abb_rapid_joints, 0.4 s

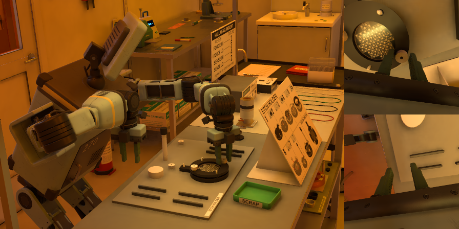R joints 148 44 -95 131 -66 88 -10, 355 -159 116, 1 0 -100, 100 10 1, 38. L joints 126 11 -88 64 -86 95 -162, 612 59 56, 0 -1 -100, 57 82 -1, 33. Torso joints 354. Base. Camera 1175 -1488 832, -42 84 -34, 90 43 -5
T_ROB_R: MoveAbsJ [148.2,44.4,-94.6,131.5,-66.2,88.4,-9.7], vmax, fine, tool0;
T_ROB_R: g_MoveTo 37.9;
T_ROB_L: MoveAbsJ [126.0,11.0,-88.0,63.8,-86.5,94.7,-162.0], vmax, fine, tool0;
T_ROB_L: g_MoveTo 32.6;
Set_torso [353.6];
Set_base [0.0,0.0,0.0];

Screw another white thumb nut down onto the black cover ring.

T_ROB_R: MoveAbsJ [148.1,44.4,-94.7,131.5,-66.3,88.3,-9.8], vmax, fine, tool0;
T_ROB_L: MoveAbsJ [127.0,11.1,-90.0,64.1,-85.1,93.5,-109.6], vmax, fine, tool0;
Set_torso [354.4];
Set_base [-0.2,-0.2,0.0];
